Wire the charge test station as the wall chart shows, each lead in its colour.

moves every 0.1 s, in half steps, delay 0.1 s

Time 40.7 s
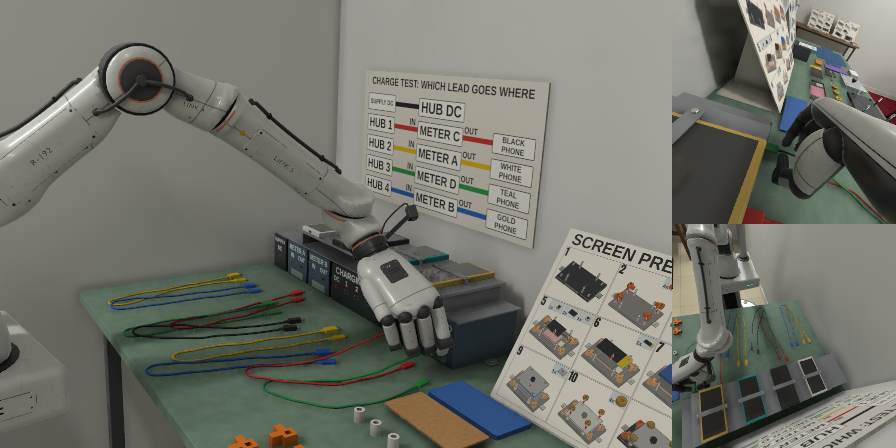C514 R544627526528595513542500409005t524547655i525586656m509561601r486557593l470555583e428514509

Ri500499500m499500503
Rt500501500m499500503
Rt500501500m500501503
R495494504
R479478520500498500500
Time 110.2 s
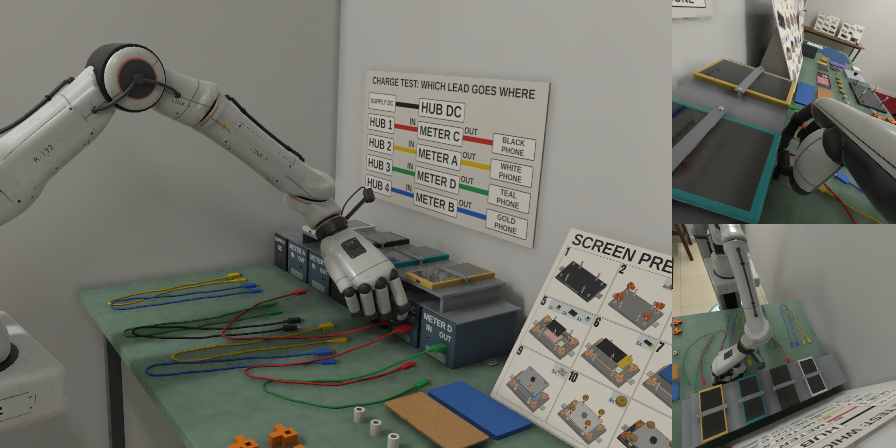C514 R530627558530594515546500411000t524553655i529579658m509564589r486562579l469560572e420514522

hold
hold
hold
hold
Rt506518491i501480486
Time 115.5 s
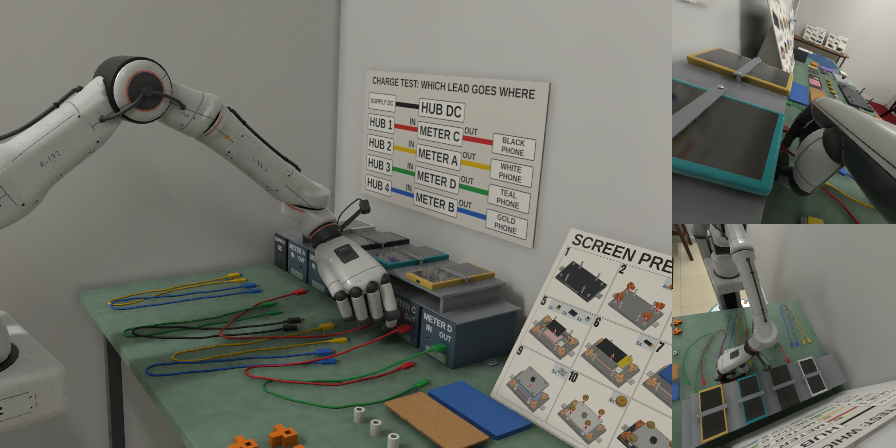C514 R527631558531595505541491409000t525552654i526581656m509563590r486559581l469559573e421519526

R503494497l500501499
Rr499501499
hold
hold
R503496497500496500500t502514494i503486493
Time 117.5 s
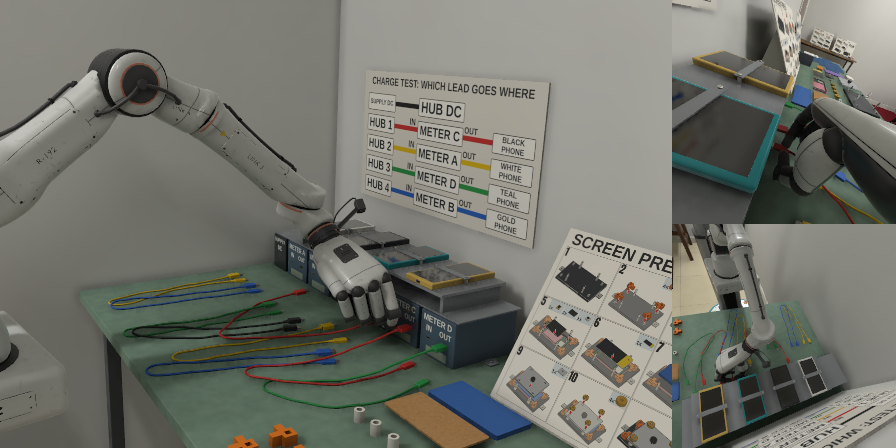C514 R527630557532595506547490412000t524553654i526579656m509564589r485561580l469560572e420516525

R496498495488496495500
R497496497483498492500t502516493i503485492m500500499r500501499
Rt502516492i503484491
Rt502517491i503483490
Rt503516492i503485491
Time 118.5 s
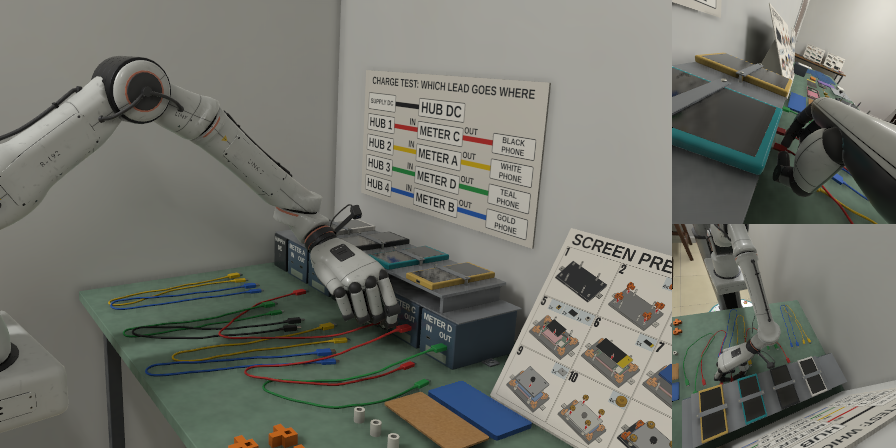C514 R526630556534594496545480413000t524552654i527580656m509565588r486562578l468560571e420519528

R500500500t502510496i501490495r500499500
R498498501500500500500t502509497i501491496
Rt501508497i501492496
R499498498
hold
hold
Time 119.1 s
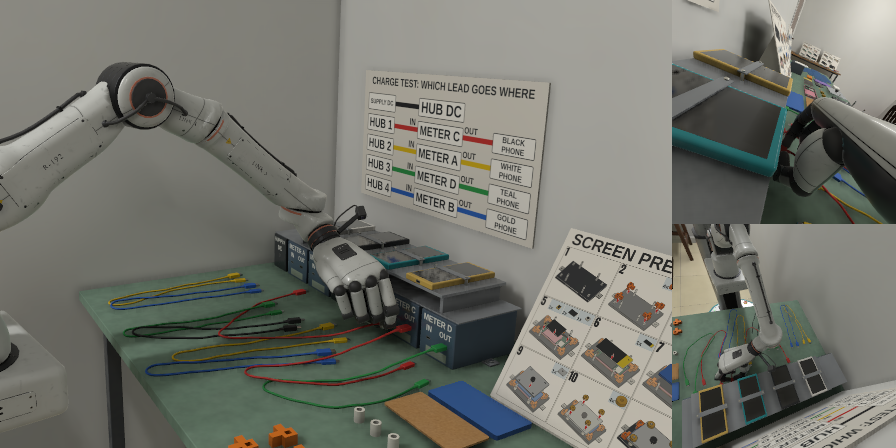C514 R526630556532594494543480412000t524552654i526580657m509565589r486561579l469560571e421521529

R502498499
R505498503
R507498502
R505496503
R507496504t503509496i502490495l501500501
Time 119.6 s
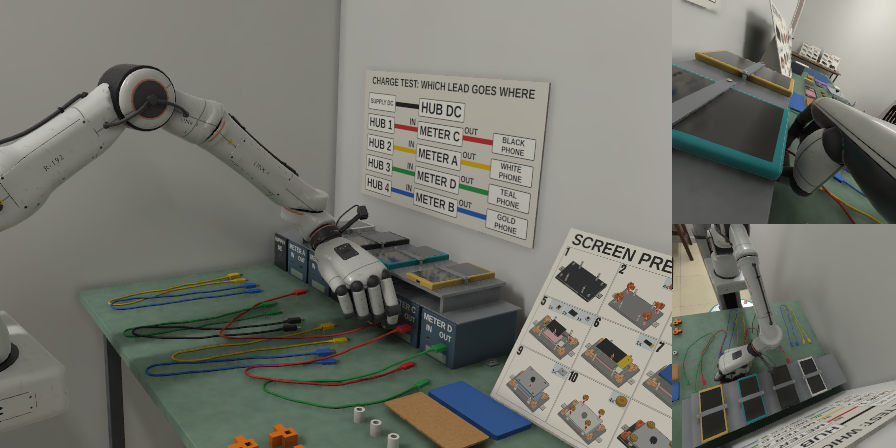C514 R527630556532594494543480412000t523552654i526580657m509565589r486561579l469560571e422522529

R507496504t503511495i502488494
Rt504513494i503487493
Rt504515493i503485491
Rt504516492i503484490
Rt504517492i503483490
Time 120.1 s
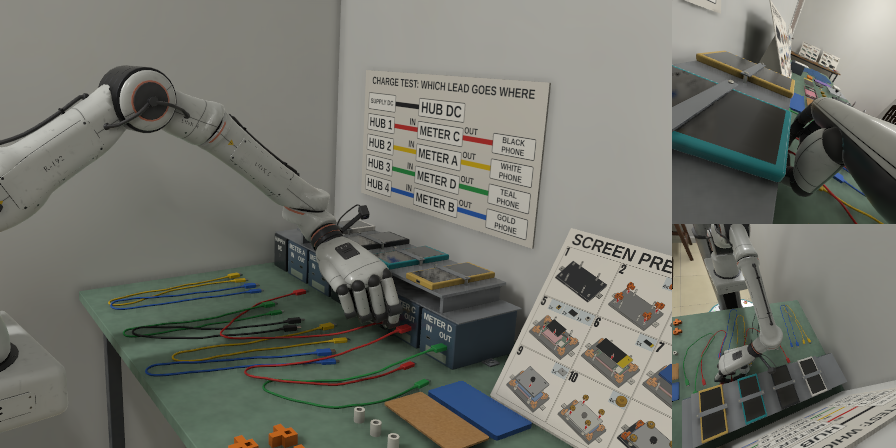C514 R528630557532594494543480412000t523553653i526580656m509565589r486561579l469560572e422523529

hold
R503496503502500501500
R505496503507500502500
R504496501507498502500
R504496501507498502500
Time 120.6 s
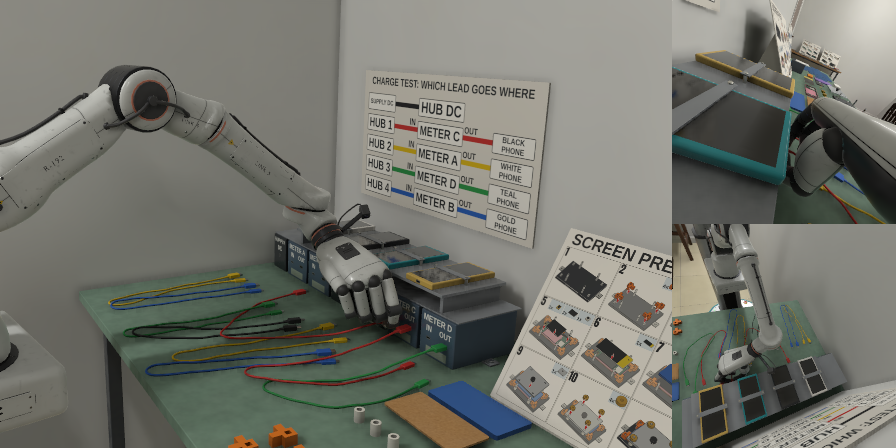C514 R528630557532595496542482411000t523553653i526580656m509565589r486561579l469560572e422522529

hold
hold
hold
R505498505
R508498506
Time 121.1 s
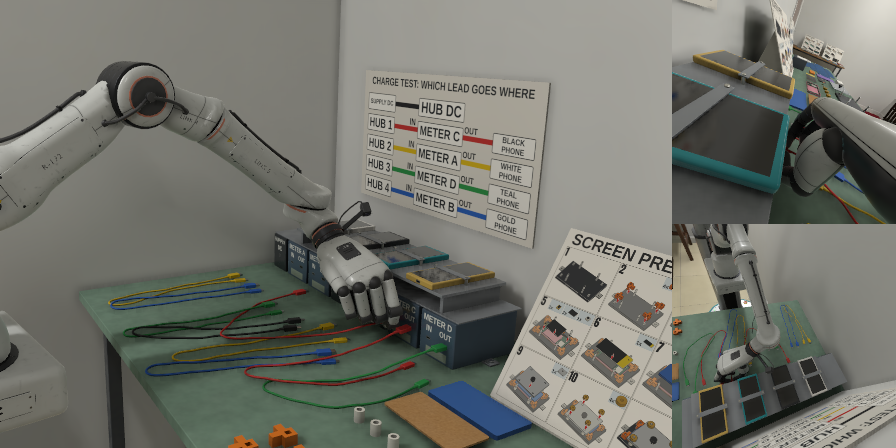C514 R528630557531595499543485411000t523553653i526580656m509565589r486561579l469560572e422521528

hold
hold
R510496506
R513496509
R513498511
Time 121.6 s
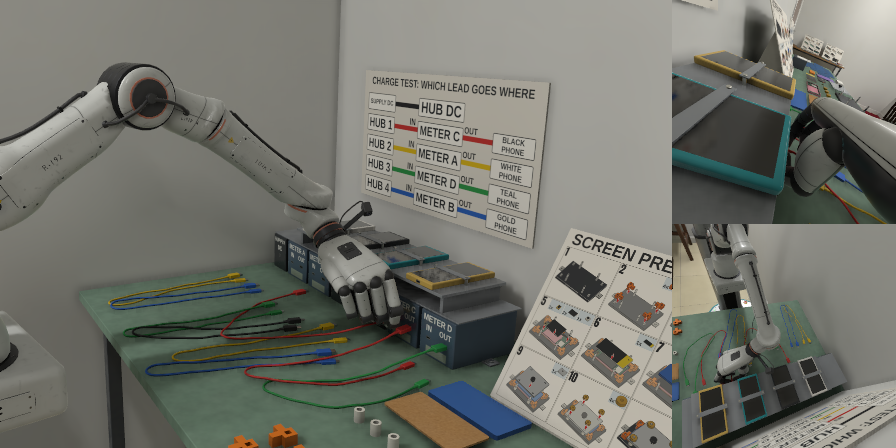C514 R528630557531595499543485411000t522553653i526580656m509565589r486561579l469560572e422522528

R513498511
hold
hold
hold
hold
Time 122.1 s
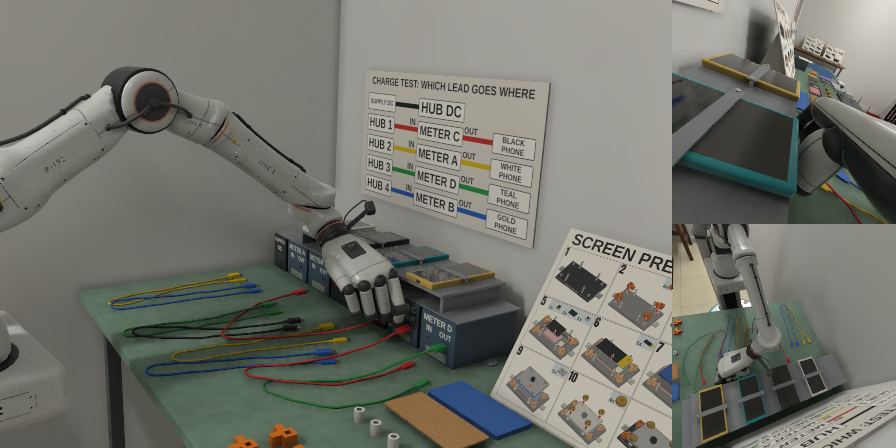C514 R530630559531595499543485411000t523553653i526580656m509565589r486561579l469560572e423523529

R501498496t502513494i502487493
R500498492t501504498i501495498
Rt500499500i500501500
R498498492t500499500
R489498489t500499500i500502500
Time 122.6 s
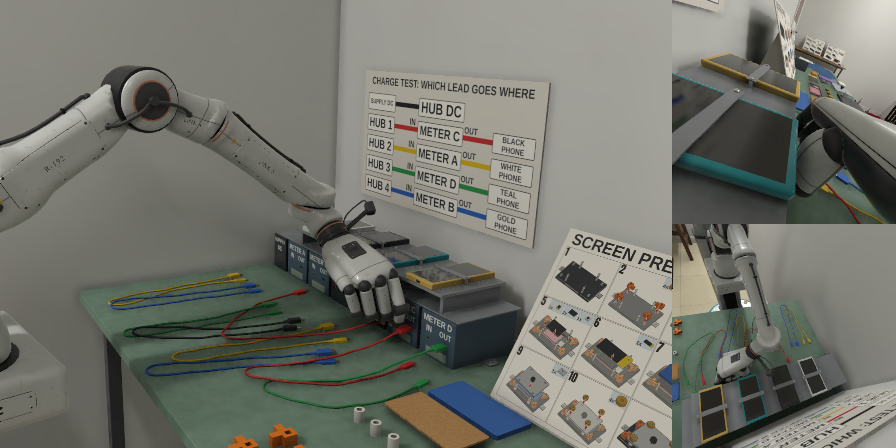C514 R530630558531595499543485411001t523551654i526581656m509565589r486561579l469560572e423523528

R477498484t500499500i500502500
R474496482506500500500t500499499i500502499
R477494484513502503500i499502499
R482492486518502505500t501499500m500499505r500498503l501498503
R487490491522502506500t501499501i500502501m500497510r500498505l500498505
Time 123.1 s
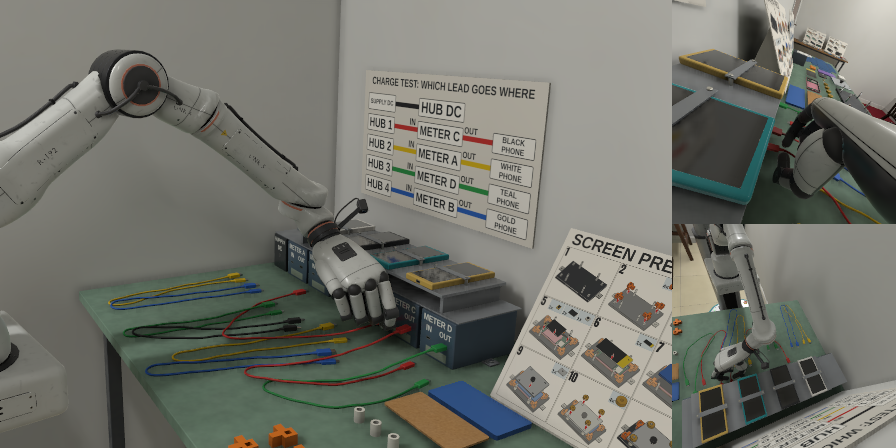C514 R525629555530595505543491410004t523549653i525584656m509565589r486561579l469560572e420517525

R494492493516502504500i500501501m500497511r500495507l501497508
Rm500499509r500498508
Rm500500506r500500506l500500504
Rr500501505l500500502
Rm499500503r500500503l500500502
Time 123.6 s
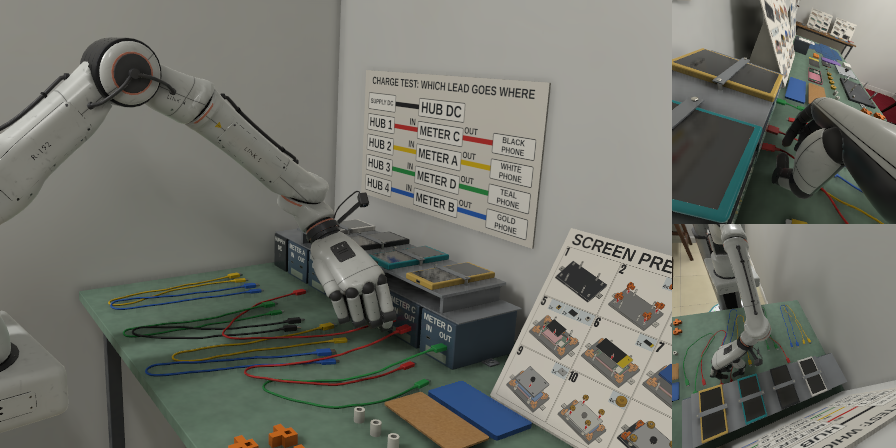C514 R524628554528595513542500409004t524548654i525585657m509561603r486558590l469557581e418512521

R501498502r500500503l501500502
R503500503t500502500i500497500r500500502l501499503
Rt500504500i500495500
Rr500500501
Rt500503501i500495500
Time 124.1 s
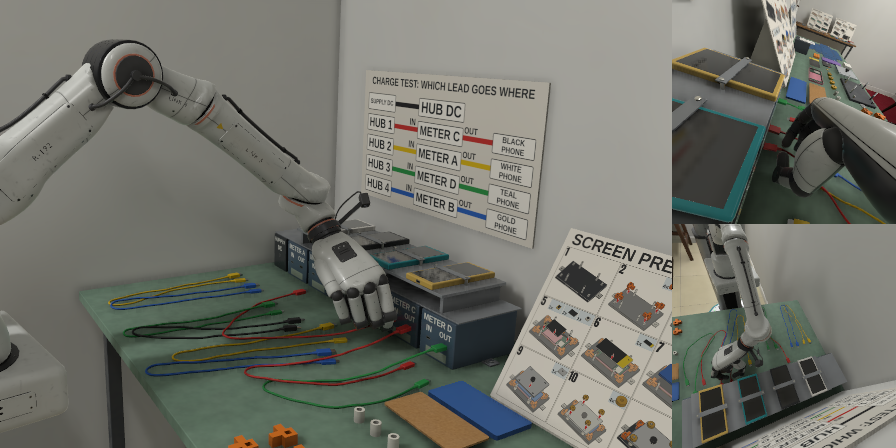C514 R524628555528595513542500409000t524551654i526583657m508561605r486557593l470555585e419513521

Rt500503501i500495500
Ri501494500
Rt500504500i501494500
Rt500504499i501494499m500501501
R500498500t500505499i500494498
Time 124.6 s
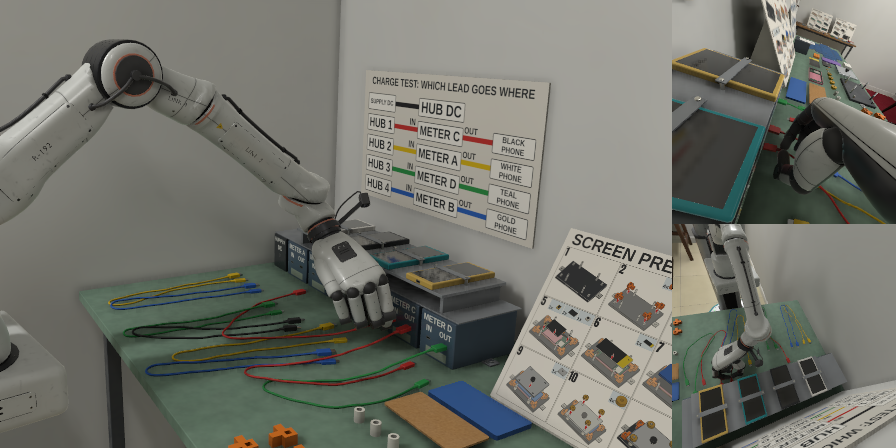C514 R524628555528595513542500409000t524555655i526576658m509561605r486557594l470555585e419513521

R503498503t500505499
R507498504t500501499i500498499
R508496508t501506497i501493496m500500498r500500498l500500498
R509494510t503512493i503487492m500500496r500500496l501500496
R509494510t504516491i504483489m500500495r500500496
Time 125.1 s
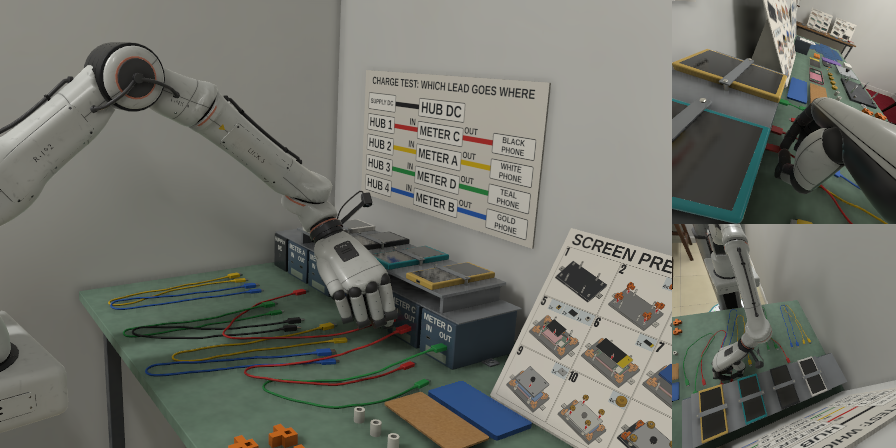C514 R526628556528595513542500409000t523557654i526575657m509561604r486557593l470555584e420514522

R511492511m500500495r500500496l501501496
R511494509502498499500m500500495r500500496l501501496
Rm500500496r500500496
R508494508m500500496r500501496l500501497
Rm500500496r500501496l500501497
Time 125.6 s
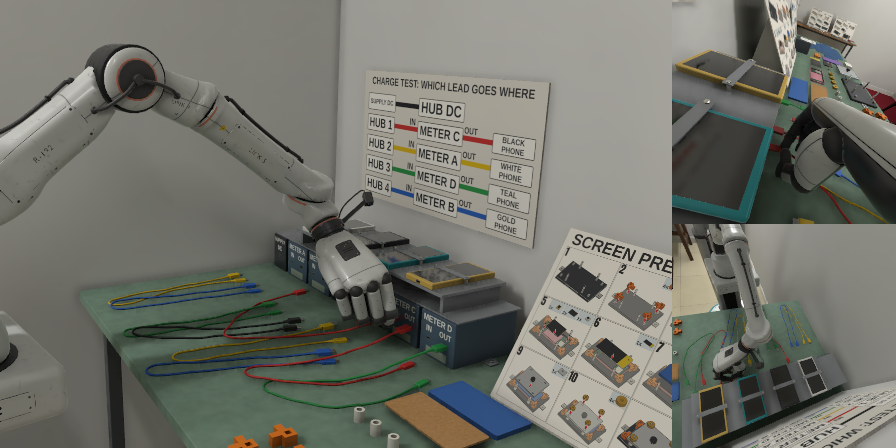C514 R526628556528595513542500409000t522558654i526575657m509562596r486557586l470557577e420515522

Rm500500496r499501496l500501497
R505496505t504513493i503485492m500500498r499500498
R502498499t503505496i501494495m500500503r500499503l501499502
R499498498t502494500i499506499m500500510r500499509l501498508
Rt502490500i498511500l500500506
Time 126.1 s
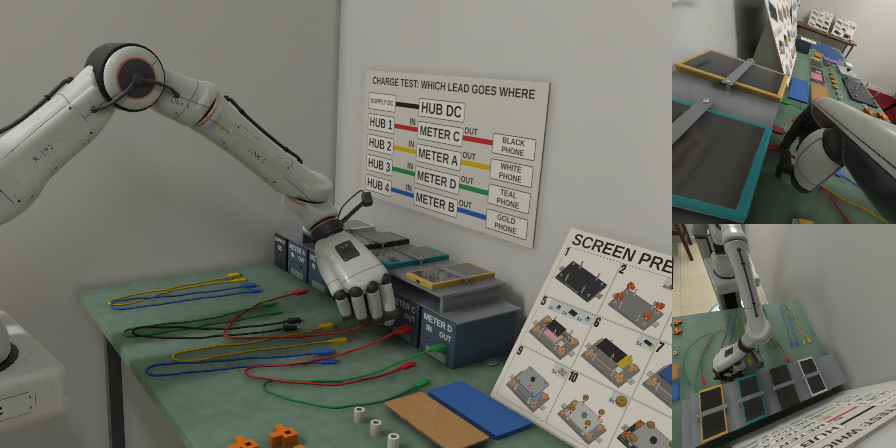C514 R526628556528595513542500409000t522558654i527575656m509561594r486557584l470557576e420514522

R498496499t502489502i498512501m500500507l500499505
R492496494t502490502i499508501r500500503l500500503
R490496493t501497501i500502500m499500503r500500503
Rt500501500i500499500l500500502
hold
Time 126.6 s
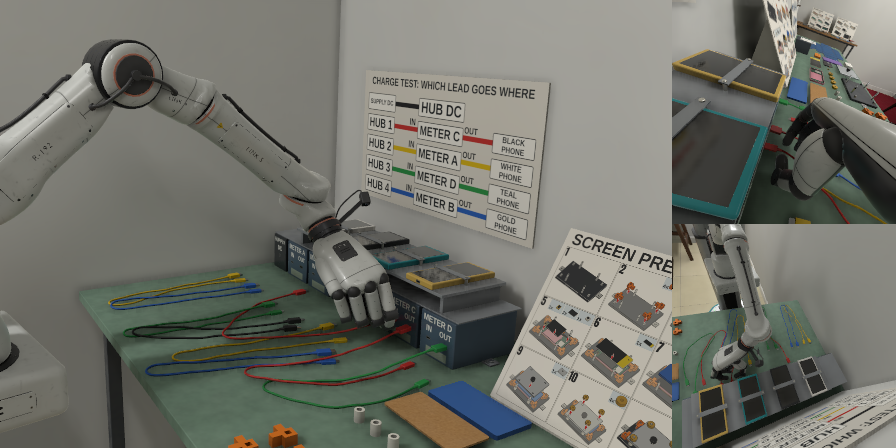C514 R525628556528595514542500409007t525546655i525587657m509561605r486557594l470556584e419513521

hold
R479484477500498500500
R463472450500496500500
R470470423500492500500
R489482408498488501500
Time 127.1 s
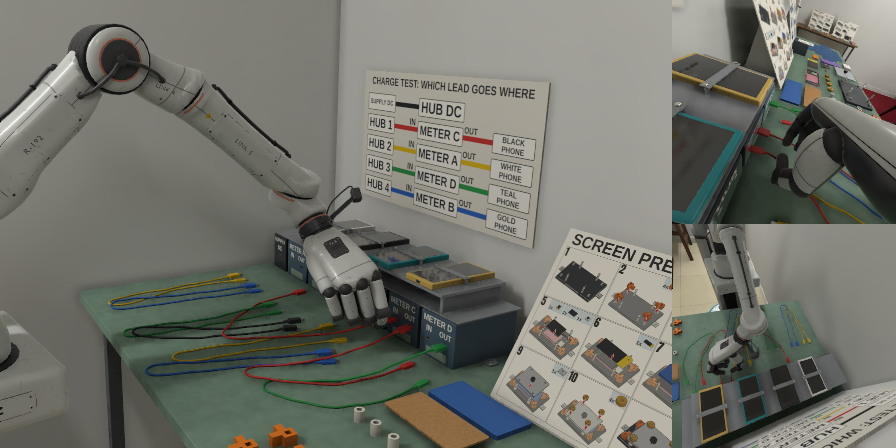C514 R520624549528595514544500410005t524548655i525587657m509561605r486557594l470556584e415507518

R506496409499486502500
R515506421501488502500
R520520436500494500500
R517526456
R511518478
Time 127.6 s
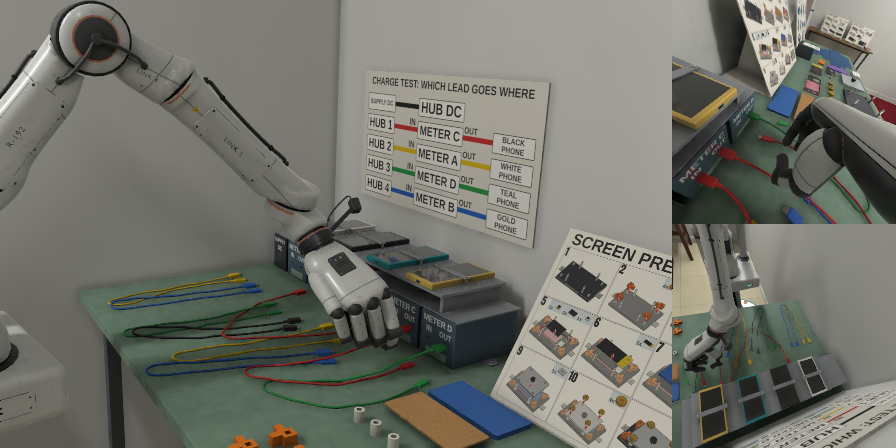C514 R523627527526595517553501415005t524548655i525587657m509561605r486557594l470556584e414501505

hold
hold
hold
R509510504
R521520507
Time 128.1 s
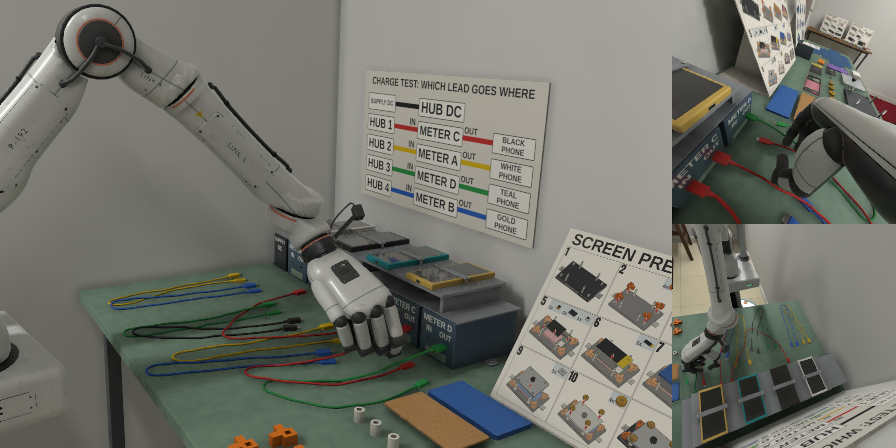C514 R525629526526595516553500415005t524548655i525587657m509561605r486557594l470556584e416502506

R529522506498502501500
R534520501499502498500
R533514493
R527508486
R514508490
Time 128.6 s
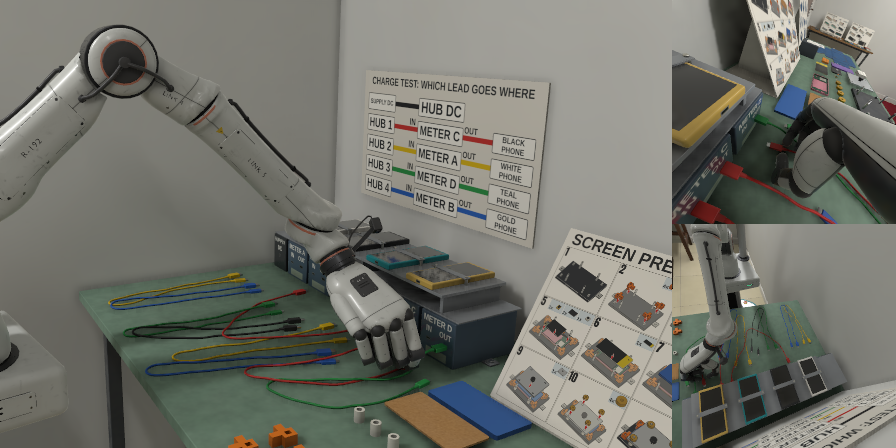C514 R533634526526595516552500415005t524548655i525587657m509561605r486557594l470556584e422508508

R505512496
hold
hold
hold
hold
R498500499
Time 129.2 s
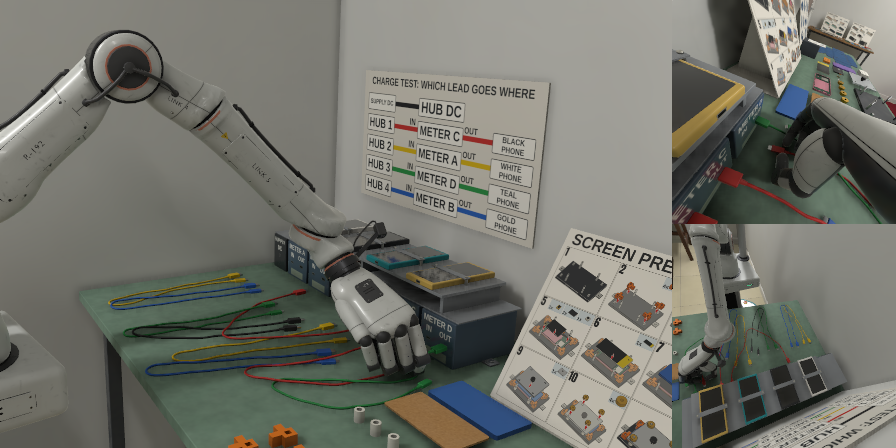C514 R534636526527595516552500415005t524548655i525586657m509561605r486557594l470556584e424510508

R499502496501500502500t500502500i500497500
Rt500504500i501495500
Rt500504500i501495500
Rt500503500i501495500
Rt500503500i500495500
Rt500501499i500497499
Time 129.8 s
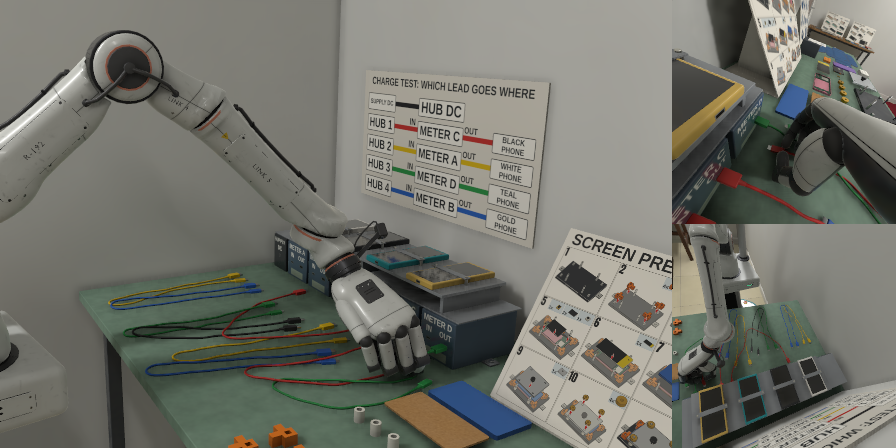C514 R534636525526595516552500415000t525552655i526581657m508561605r486557594l470556584e424510507

R498498501t500503498i500496497m500500498r500501498l501500498
R498490499t500504498i501495497m500501497r500501497l501500497
R496478499m500500496r500501496
R495468497m500500497l500500498
R495468497m500500497r500501497l500501497
R497478497t500505498i500495498m500500496r500500496l500501497
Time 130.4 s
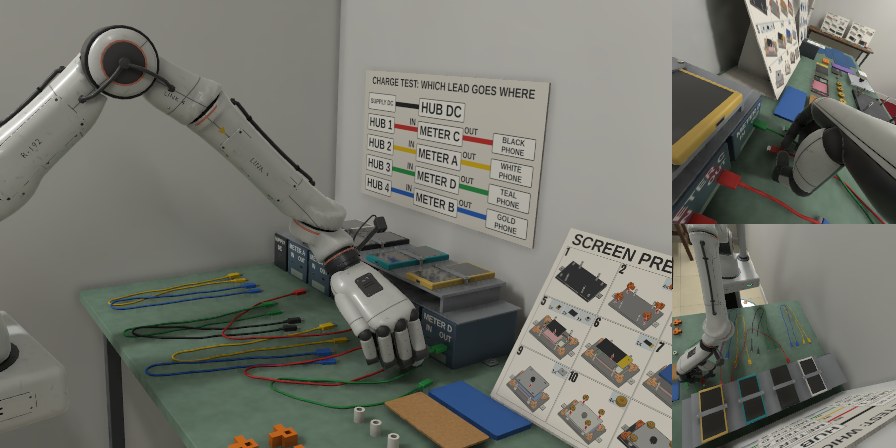C514 R534632525526595516552500415000t525552654i526579656m509562601r486558590l470556581e422508506

Rt501506498m500500496r500500496l501501497
Ri501494497m500500496r500501496l500501497
Rt501507497i501493497m500500496r500501496l500501497
R496498499t501508496m500500496r499501496l500501497
R479500498500492500500m500500496r499501496l500501497
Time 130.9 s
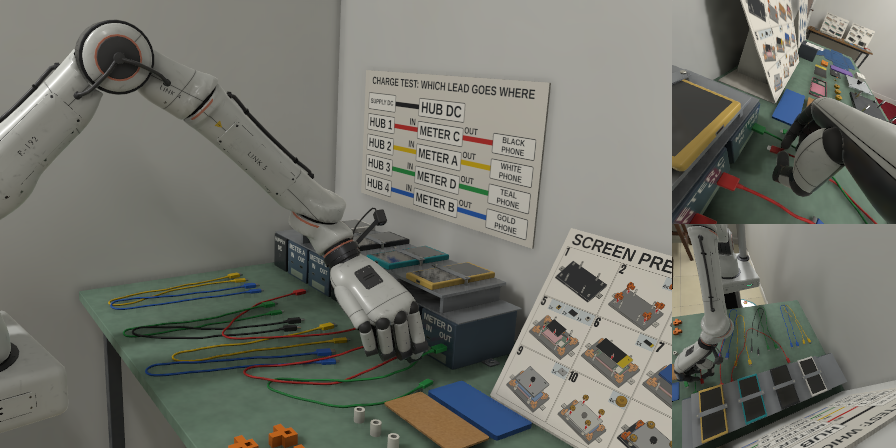C514 R533630525526595516552500415000t524552655i526579657m509562594r486559584l469558576e421506506

R460502497499482498500
R443504491501474498500t501509496i502492496m500501497r500502498l500501498
R434510487502470499500t501510495i502490494m500502498r500502498
R436512485501472502500t501511495i502489494
R448514485501476502500t501512495i502488494
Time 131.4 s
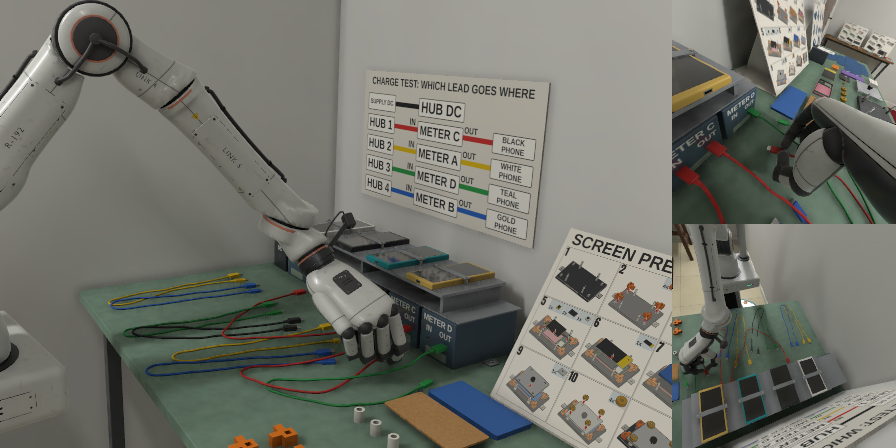C514 R522631523524595520567499425000t524552655i526579657m509563590r486561580l469559573e413499502

R466518491502484499500t502513494m500500501r500500501l501500501
R484522494t501510495i502491495
R495514497501500502500t500503498i500497498r499500500l500500501
R498504501t500499500i500501500m500500499r500500499l500500499
Rt500498500m500500499
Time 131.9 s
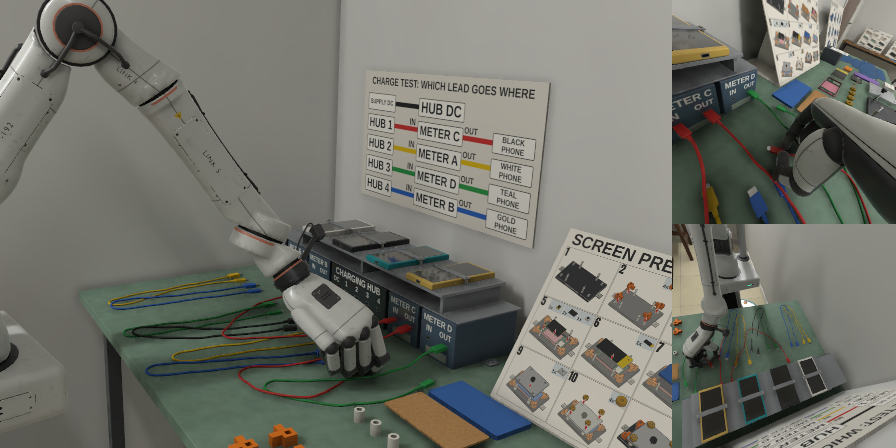C514 R514635522521595524575500434000t524552655i526579657m509564590r486561581l469559573e411497499

R498504499500500500500t500497500i500502500
Rt500497500i499503500
Rt500494501i499507500m500499503r500499502l500499502
Rt500494501i499507500m500499508
Rt499494501i499506500m500499508r500498508l501497507
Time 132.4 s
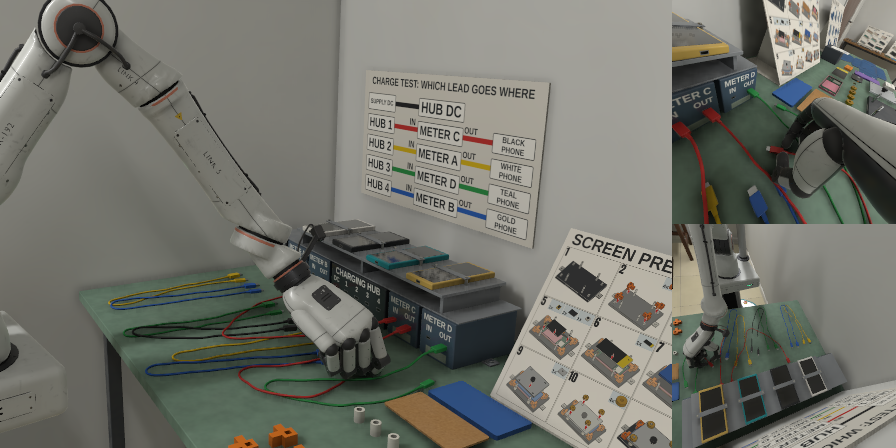C514 R514636521520595524575500434003t525549654i525583657m509563590r486560580l468559573e411497499

Ri499504500m500500509r500498506l501499504
R500496500m500500508l501498507
R500486500i500501500m500500507r500500503l501499506
R498472501t500502500r500499507l501499506
R491458505500506500500t501507498i501496498m500500501r500500504l501500502
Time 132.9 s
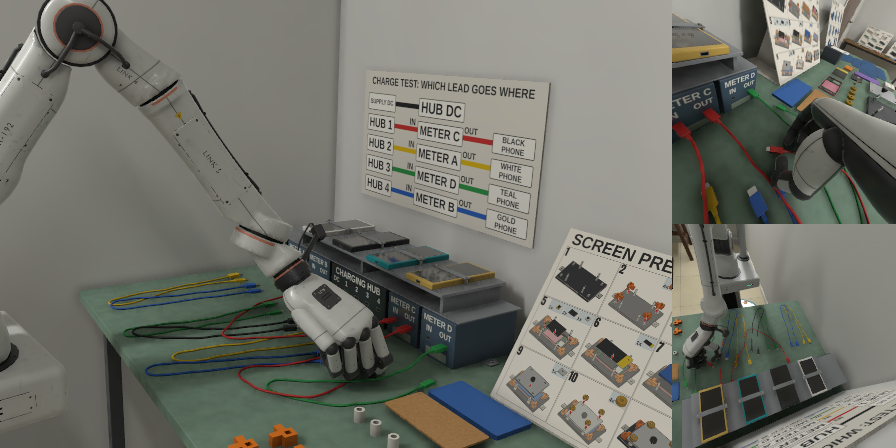C514 R514635521520595524575500434011t524544655i525590657m509562603r486558588l469556582e410497499

R482454509500512500500t500503500i500498500m500500501r500500504l501500501
R477456513500516500500t500502499i500497499m499500500r500500501
R477464513500516500500t501506497i501493497m500500496r499500497l500500497
R486480508t500499500i500499500m500500501r499500500l500499500
Rt500501500i500498500m500500501r499500500l500500499
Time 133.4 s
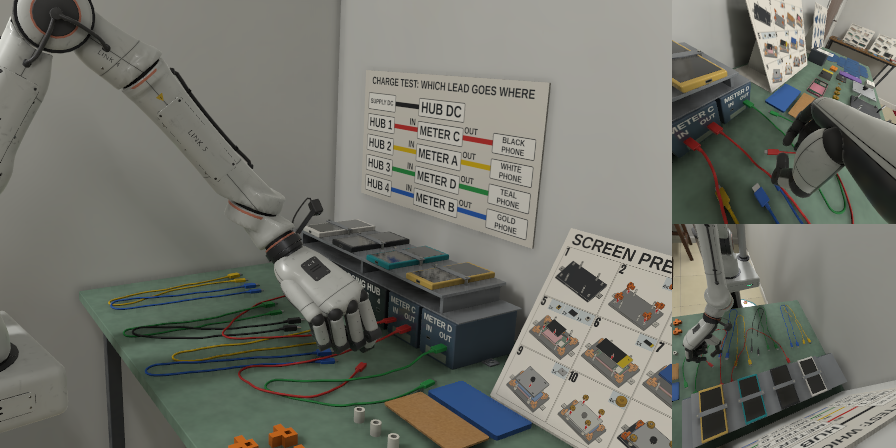C514 R510624524523595522567500426003t525549653i525586655m509562604r486557593l470556584e402493499

Rt499496502i499503502m500500503r500500503l500500502
hold
R495498504500502500500t500498501i500500501
R475492522500508500500
R452488545500514500500i500499500l501500500
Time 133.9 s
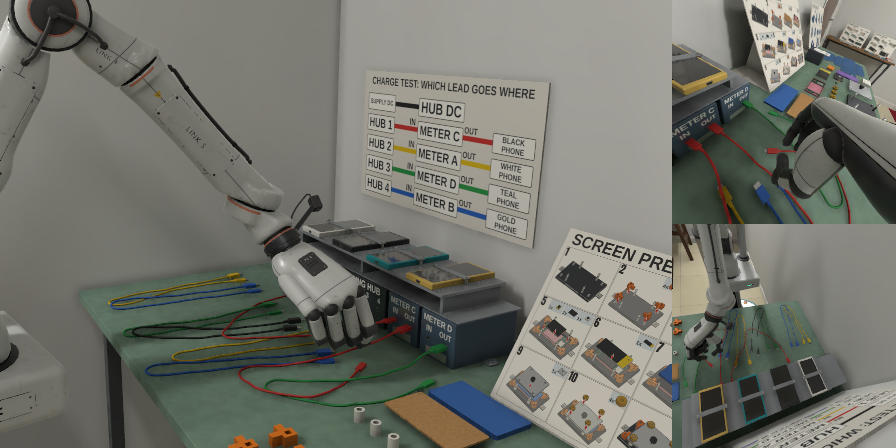C514 R509623525523595521566500425005t524548654i525587656m509561605r486557594l469556585e402492499

R436490560498522501500
R431496565498526501500
R428498570501528502500
R426500571501530502500
R426500571501530502500
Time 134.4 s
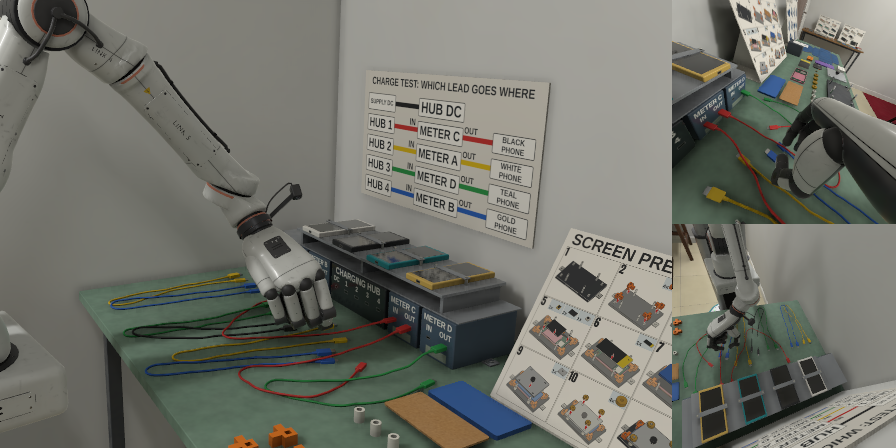C514 R492621542528595514547499412005t524547655i525586657m509561605r486557594l470556585e396493510

R432502567501526502500
R436512561501522504500
R444522551501518504500
R457528539502512501500
R469530530502506501500
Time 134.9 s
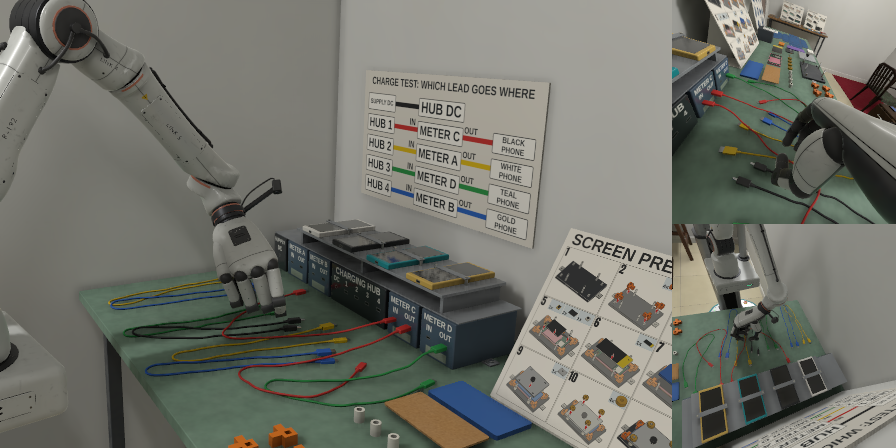C514 R474625558530595507526499404005t524547655i525586657m509561605r486557594l470556585e395498522

R482520516
hold
hold
R499498496501500502500
hold
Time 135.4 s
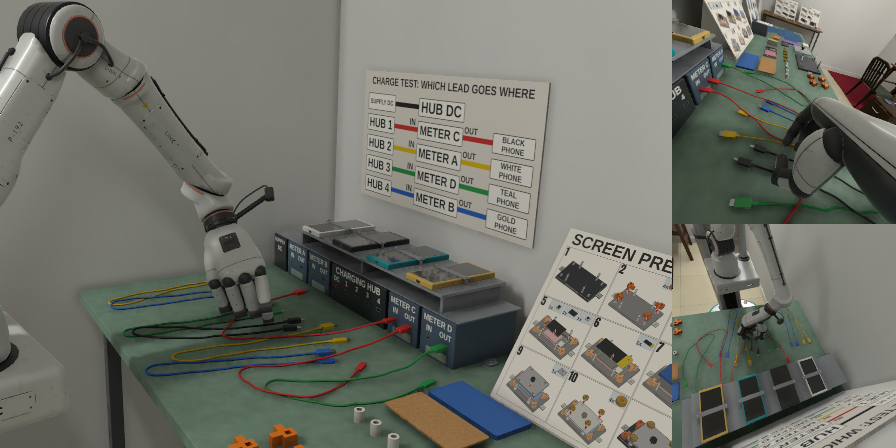C514 R471628561530595507525500403005t524547655i525586657m509561605r486557594l470556585e396500524

R504500499
R521508502
R537516506
R540518508
R531518506502498499500
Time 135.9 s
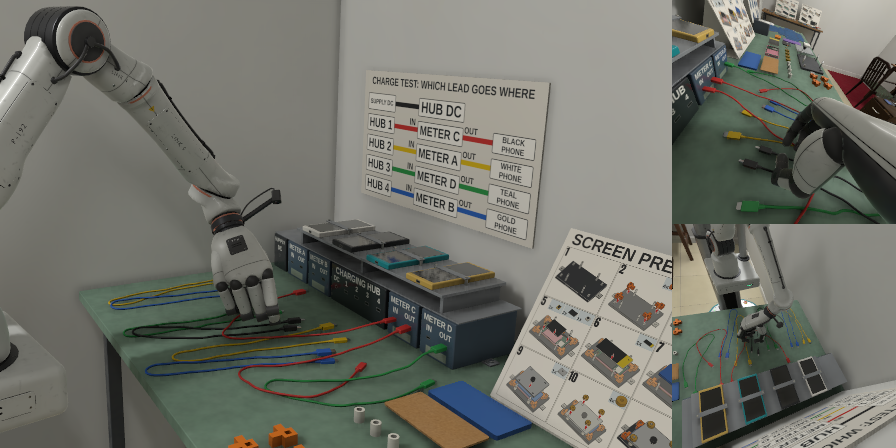C514 R477631562529595507524500403005t524547655i525586657m509561605r486557594l470556585e400503527

R517518501
R504514499
R499508502
R496502507500496500500
R497502505
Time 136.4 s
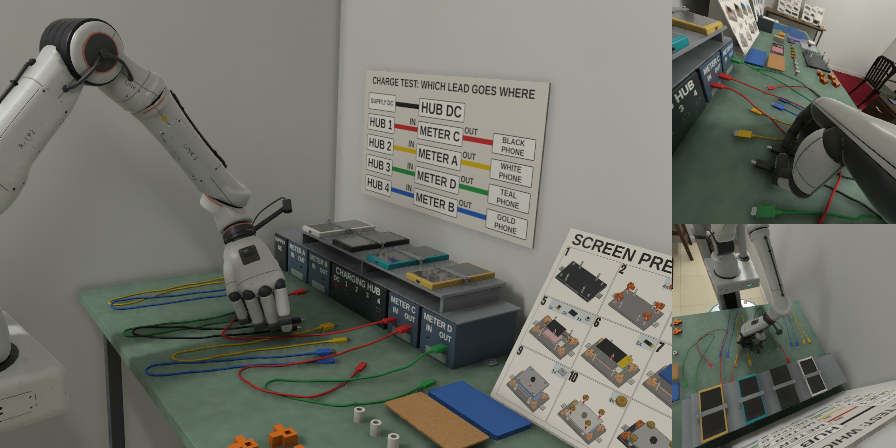C514 R480635563529595508525500403005t524547655i525586657m509561605r486557594l470556585e402505528

R498502501
R499502498
hold
hold
hold
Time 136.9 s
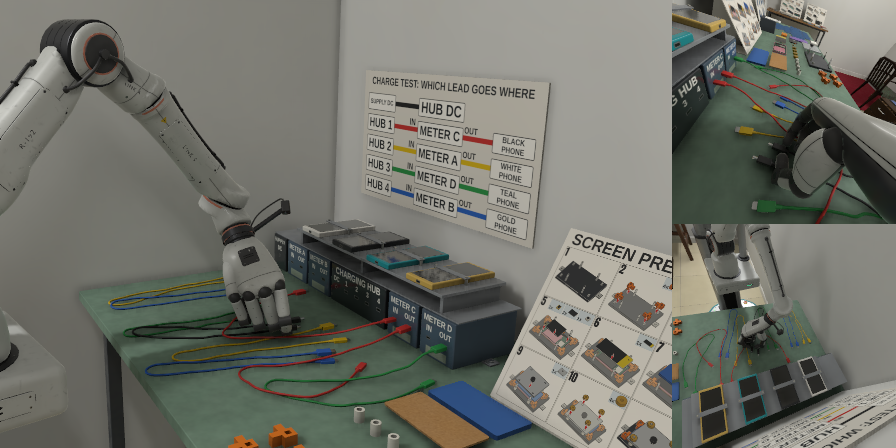C514 R480636564529595508527500404005t525547655i525586657m509561605r486557594l470556585e402506529

hold
R501498498
hold
R501500498
hold
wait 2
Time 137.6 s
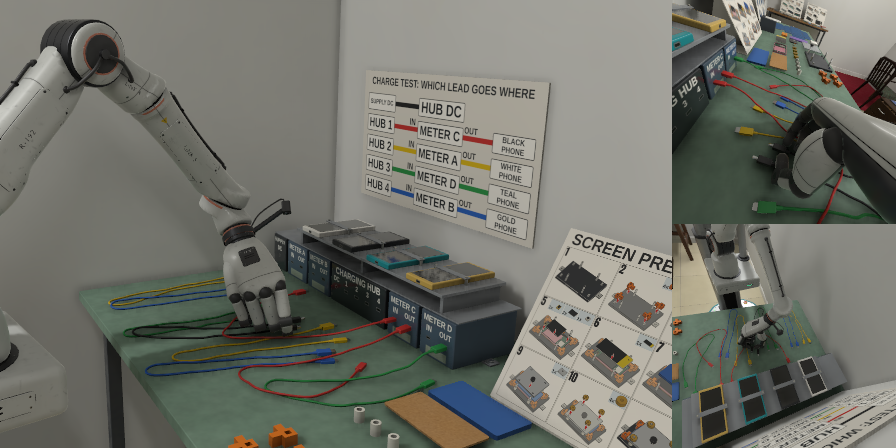C514 R480636564529595508527500404005t524547655i525586657m509561605r486557594l470556585e402506529

Rt500503500i501497500
Rt500505500i501495500
hold
Rt500504500i500495500
Rt500498500i500499500
Rt500506497i501493496m500500498r500500498l500500498
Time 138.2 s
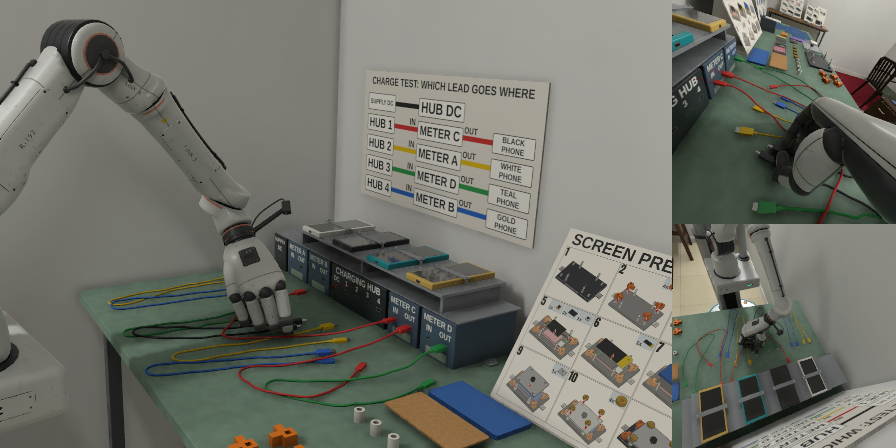C514 R480636564529595508527500404000t525551655i526582657m509561605r486557594l470556585e402506529

Rt501514493i502486492m500499495r500500496l501500496
Rt502518491i503482490r500500496
R499496498m500500495r500500496l501501496
R497486497m500500495r500500496l501501496
R495476497t502518491r500501496
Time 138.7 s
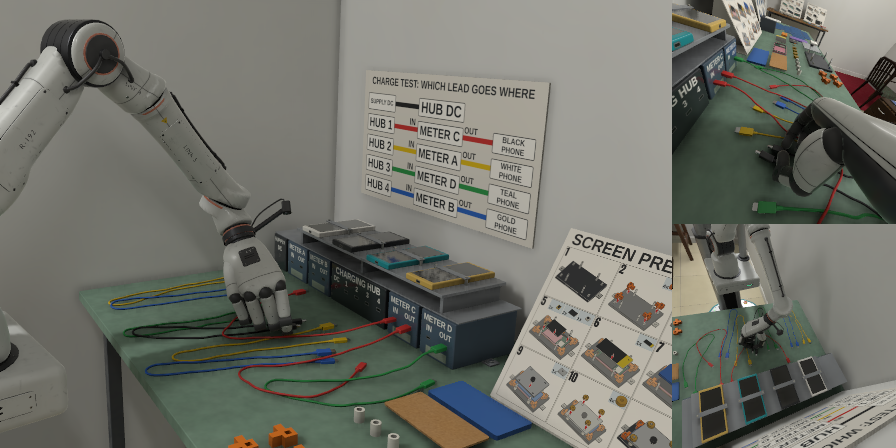C514 R480636564529595508527500404000t525552654i526580656m509561600r486557590l470556581e402506529

R495470497m500500496r500501496l500501497
R495470497m500500496r500501496l500501497
R497480497
Rm500501496r500501496l500501497
hold
